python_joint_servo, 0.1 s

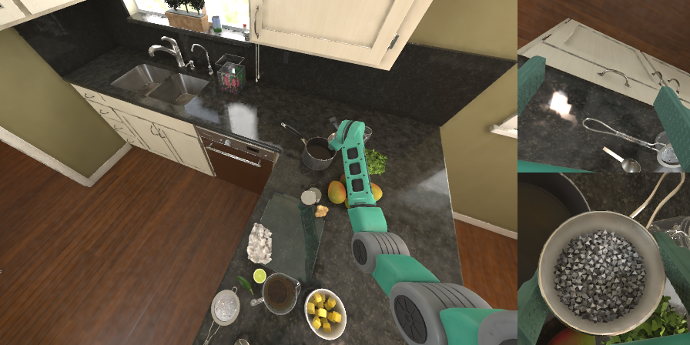R joints 38 11 22 71 142 80 -65, 484 -694 1083, 30 -55 -78, -1 -82 57, 87. L joints 35 -48 65 94 124 143 -52, 275 424 1103, 2 0 -100, 63 -78 1, 104. Torso joints 593. Base. Head -37 58. Camera 255 -41 1721, 42 -32 -85, -60 -80 0
right.servo_j([0.671, 0.189, 0.381, 1.234, 2.482, 1.393, -1.132])
right.gripper.move(0.087)
left.servo_j([0.610, -0.831, 1.136, 1.637, 2.173, 2.498, -0.905])
left.gripper.move(0.104)
torso.move(0.593)
base.move(0.000, 0.000, 0.000)
head.move(-0.648, 1.019)

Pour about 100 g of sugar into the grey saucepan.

right.servo_j([0.669, 0.221, 0.375, 1.187, 2.482, 1.341, -1.317])
right.gripper.move(0.060)
left.servo_j([0.609, -0.831, 1.135, 1.637, 2.172, 2.497, -0.904])
